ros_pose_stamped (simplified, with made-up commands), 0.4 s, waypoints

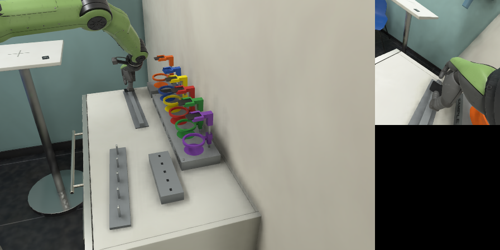R 405 -598 31, 0 9 -100, 100 9 1, 25, tips 16 19 106, 17 74 107, 7 43 74, -10 40 66. Base. Camera -786 -500 602, 80 -24 -54, -29 -96 0
pose: {position: {x: 0.4049, y: -0.5978, z: 0.0311}, orientation: {x: -0.675, y: -0.736, z: -0.032, w: 0.030}}
gripper: {position: 0.0246}
thumb: {thumb_x: 0.0164, thumb_y: 0.0194, thumb_z: 0.1065}
index: {index_x: 0.0166, index_y: 0.0744, index_z: 0.1075}
middle: {middle_x: 0.0066, middle_y: 0.0435, middle_z: 0.0738}
ring: {ring_x: -0.0098, ring_y: 0.0401, ring_z: 0.0659}
base: {forward: 0.0000, left: 0.0000, turn_left: 0.000}

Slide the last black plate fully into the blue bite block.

pose: {position: {x: 0.4052, y: -0.5990, z: 0.0145}, orientation: {x: -0.697, y: -0.717, z: -0.006, w: 0.007}}
gripper: {position: 0.0248}
thumb: {thumb_x: 0.0163, thumb_y: 0.0189, thumb_z: 0.1064}
middle: {middle_x: 0.0066, middle_y: 0.0435, middle_z: 0.0731}
ring: {ring_x: -0.0098, ring_y: 0.0401, ring_z: 0.0660}
